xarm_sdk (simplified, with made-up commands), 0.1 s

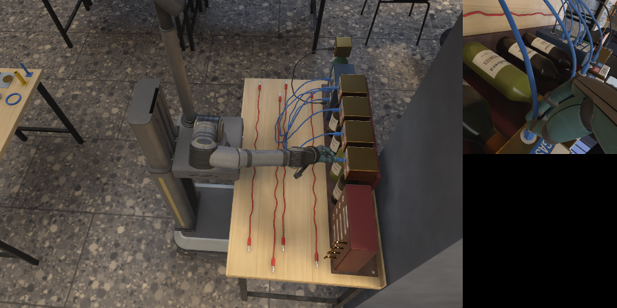R 535 -88 309, 87 -13 -48, 1 97 -25, 0, tips 13 36 103, 19 45 106, 4 37 100. Base. Camera 270 -793 1476, -9 52 -85, 100 8 -5
arm.set_servo_cartesian([534.7, -87.9, 309.0, -152.1, 57.0, -156.5])
arm.set_gripper_position(0)
arm.move_thumb(12.9, 36.3, 103.2)
arm.move_index(19.1, 45.3, 105.6)
arm.move_middle(4.3, 37.2, 99.9)
base.move(0.0, 0.0, 0.0)

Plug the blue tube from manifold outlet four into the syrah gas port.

arm.set_servo_cartesian([538.8, -86.1, 308.2, -151.8, 57.2, -156.1])
arm.move_thumb(17.9, 69.3, 82.2)
arm.move_index(15.0, 20.2, 91.6)
arm.move_middle(3.8, 35.8, 99.6)
base.move(-0.1, 0.2, 0.0)
